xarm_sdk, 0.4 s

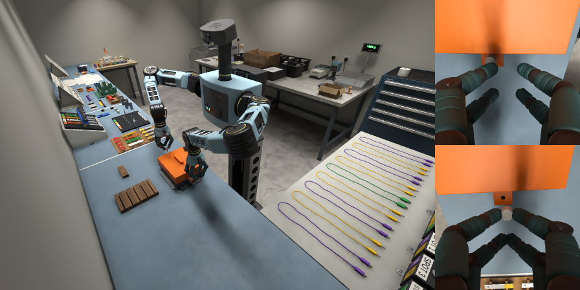R 345 -189 117, 1 0 -100, 100 -4 1, 9, tips 18 -13 130, 19 12 130, -19 4 131, -19 -7 130. L 316 98 90, -1 1 -100, -100 -1 1, 22, tips 19 19 131, 19 -19 131, -19 -19 131, -19 19 131. Base. Camera 667 739 768, -49 -65 -57, -79 62 -3
right.set_servo_cartesian([344.8, -189.5, 116.7, 179.6, 0.0, 87.9])
right.set_gripper_position(72)
right.move_thumb(18.4, -13.2, 130.2)
right.move_index(18.6, 12.4, 130.5)
right.move_middle(-18.6, 4.1, 130.7)
right.move_ring(-18.6, -6.8, 130.5)
left.set_servo_cartesian([316.5, 98.0, 89.7, 179.5, 0.4, -89.7])
left.set_gripper_position(166)
left.move_thumb(18.6, 18.9, 130.7)
left.move_index(18.6, -19.1, 131.0)
left.move_middle(-18.6, -18.8, 131.2)
left.move_ring(-18.6, 18.9, 131.2)
base.move(0.0, 0.0, 0.0)

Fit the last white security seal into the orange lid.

right.set_servo_cartesian([337.9, -186.2, 103.8, 180.2, -0.2, 90.3])
right.set_gripper_position(0)
right.move_thumb(18.4, -4.3, 126.8)
right.move_index(18.6, -2.9, 123.9)
right.move_middle(-18.6, -10.0, 122.7)
right.move_ring(-18.6, 7.6, 123.2)
left.set_servo_cartesian([316.8, 97.8, 87.9, 179.9, 0.3, -90.2])
left.move_thumb(18.6, 19.0, 130.7)
left.move_index(18.6, -18.7, 131.1)
left.move_middle(-18.6, -19.5, 131.4)
left.move_ring(-18.6, 18.6, 131.5)
base.move(-0.1, -0.1, 0.0)
